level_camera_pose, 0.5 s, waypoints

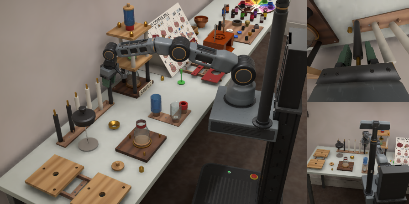R -259 1039 1698, -16 98 9, -50 0 -87, 38. Base. Camera 2006, -1 57 82, 100 3 0
R435760674484598509450500413038 B500500500

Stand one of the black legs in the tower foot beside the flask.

R435760674484598509450500413000
